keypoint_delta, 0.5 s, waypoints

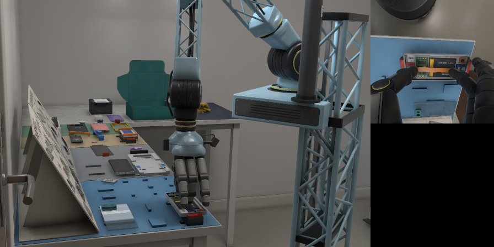R 13 474 1313, 2 100 -7, 30 -7 -95, 69, tips 0 -45 176, 30 95 176, 0 48 178, -30 94 176. Base. Camera 1336, 1 21 98, 100 -3 0

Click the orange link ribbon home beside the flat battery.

R500508500504499486496501514t500508499i500500500m500486498r500500500 B500500500
